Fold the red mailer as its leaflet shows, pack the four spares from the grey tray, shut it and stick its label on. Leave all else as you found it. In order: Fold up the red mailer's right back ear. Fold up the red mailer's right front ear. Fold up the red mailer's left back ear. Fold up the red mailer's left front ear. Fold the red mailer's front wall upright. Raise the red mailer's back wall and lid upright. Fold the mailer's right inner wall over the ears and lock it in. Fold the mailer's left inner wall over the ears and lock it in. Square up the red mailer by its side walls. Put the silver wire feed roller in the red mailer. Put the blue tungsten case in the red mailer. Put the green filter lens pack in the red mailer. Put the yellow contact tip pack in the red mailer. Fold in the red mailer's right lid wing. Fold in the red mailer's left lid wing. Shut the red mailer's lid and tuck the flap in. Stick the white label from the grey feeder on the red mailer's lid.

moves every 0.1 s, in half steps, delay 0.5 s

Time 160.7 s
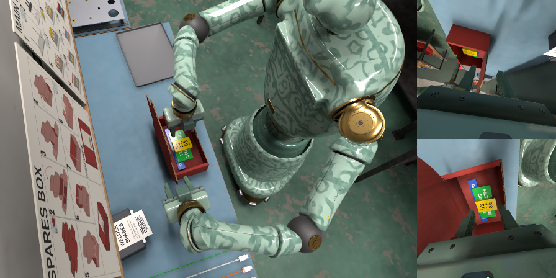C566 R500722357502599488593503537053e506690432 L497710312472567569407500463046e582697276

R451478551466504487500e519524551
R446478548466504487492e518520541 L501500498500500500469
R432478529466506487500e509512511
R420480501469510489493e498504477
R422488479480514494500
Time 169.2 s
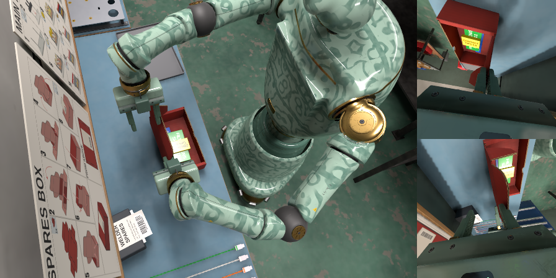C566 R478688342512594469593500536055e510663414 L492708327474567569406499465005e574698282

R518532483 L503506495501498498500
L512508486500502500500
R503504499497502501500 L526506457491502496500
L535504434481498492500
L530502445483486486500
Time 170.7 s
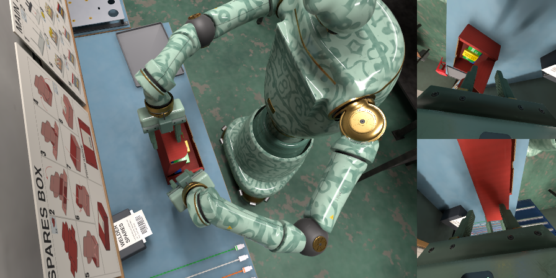C566 R491698335512594468594500535056e510674414 L502712314472581551423513438041e584692273

L517508492497470483508
L515510496498470482500
L513512495496468481509
L513512495495468482500
L515514496495468482508
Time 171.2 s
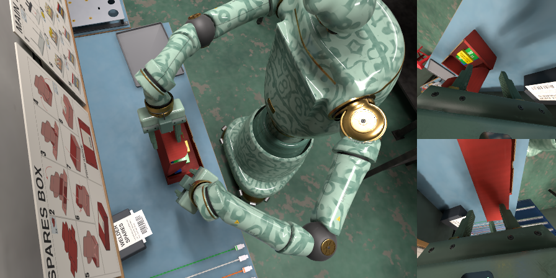C566 R490698335512594468594500535056e510674414 L506714311472587541448522417060e587688270

L514514497498468482500
L510516499498470482508
L509516501496470481500
L508516503495468482507
L506516502497468483500
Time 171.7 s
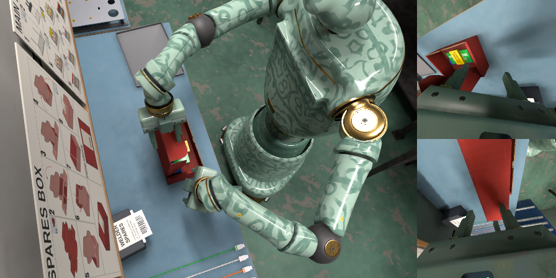C566 R491698335512594468594500535056e510674414 L510717310477592530479525406085e588685269

L505518503497470483500
L503522507497470483500
L502526508498474484500
L501516506498484492500
hold
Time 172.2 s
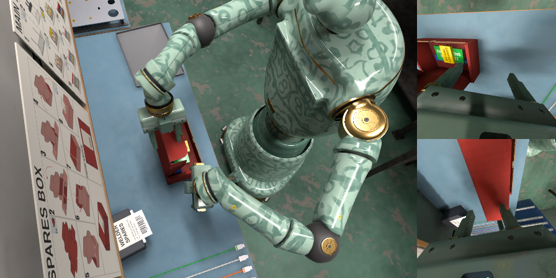C566 R490698335512594468594500535056e510674414 L512722310485596522512523404100e586682269

hold
hold
L493502493500502500500
L487506487
L488512489
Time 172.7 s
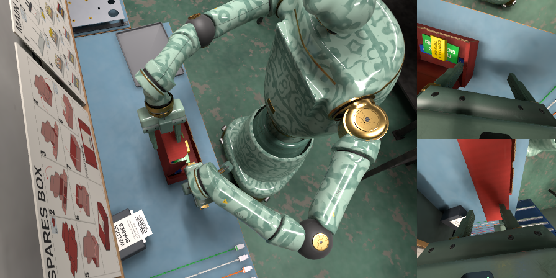C566 R490698335512594468594500535056e510674414 L513727311493598517535519408100e582682271

L493518493
L496526495
L498530499
L501528498498500499500
hold
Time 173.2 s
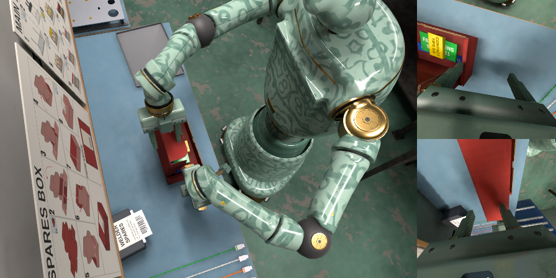C566 R490698335512594468594500535056e510674414 L511728309493598518534519408100e581682271

hold
R497504498
R498506496500500500496
R504514483
R512522472499502502492
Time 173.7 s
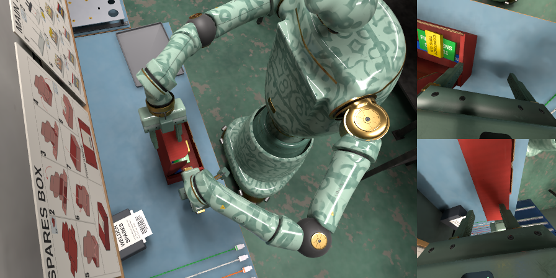C566 R491698335512594468594500535056e511674414 L510731309491597521533523408100e581684272

R521530480498502503500
R526532498496500509496
R528530509493500517500
R529526510489500524500e493558539
R526522508488500525500e497554534
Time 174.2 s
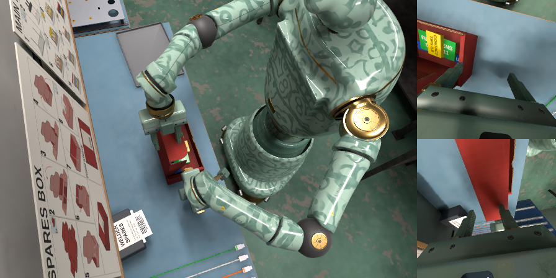C566 R492699333512594468594500535044e511674413 L510731309491597521533523409100e582685272

R523520506489500527500
R518520505490500525500
R516520506492500523497
R516522506492500523497
R514522505490500525500
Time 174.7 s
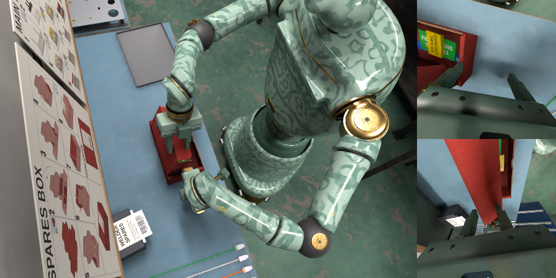C566 R499706334498593463593516534040e510684418 L510731309491597522533524409100e582685272

R514522505490500525500
R514522505490500525500
R512522503489498524500
R509522504490498522500
R509522504493500522500
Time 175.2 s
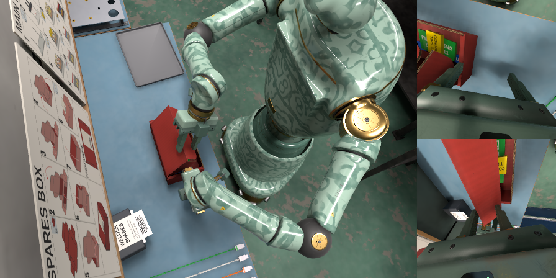C566 R504710336477586455586540532038e510693424 L510731309491597522533524409100e582685272

R508522503493500522500
R506526502492500523500
R506528502492500523500
R505528503493500522500
R505524503494500516515
